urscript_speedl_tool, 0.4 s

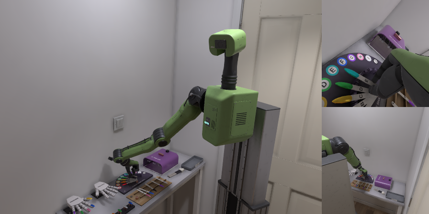R -159 847 1393, 14 99 2, 54 -9 83, 0, tips 15 35 124, 16 57 125, 6 44 72, -10 40 64. Base. Camera 902, 1 26 96, 100 -3 0

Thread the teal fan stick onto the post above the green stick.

speedl(in_tool([0.003, -0.001, 0.000, 0.00, 0.00, 0.00]), a=5)
rq_move(255)
set_thumb([0.000, 0.000, 0.000])
set_index([0.000, 0.000, 0.000])
set_middle([0.000, 0.000, 0.000])
set_ring([0.000, 0.000, 0.000])
set_base([0.000, 0.000, 0.000])
